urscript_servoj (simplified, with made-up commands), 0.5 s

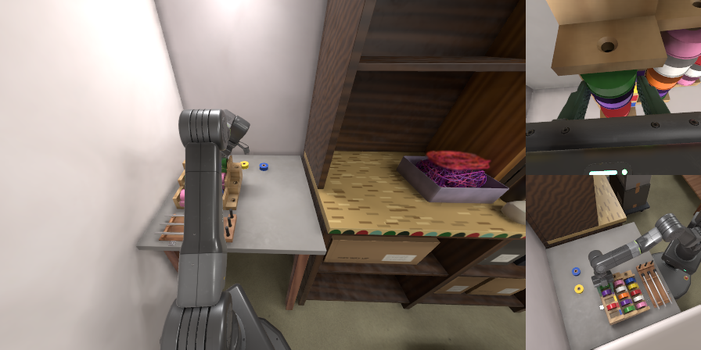R joints 32 52 44 35 82 89, 666 -289 131, 33 47 -82, -81 58 1, 59. Torso joints 469. Base. Camera -96 -51 619, 66 -45 -60, -56 -83 0
servoj([0.5576, 0.9143, 0.7762, 0.6191, 1.4375, 1.5575])
rq_move(117)
set_torso([0.469])
set_base([0.000, 0.000, 0.0000])

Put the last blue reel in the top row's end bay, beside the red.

servoj([0.5709, 0.8745, 0.7199, 0.5440, 1.5001, 1.4516])
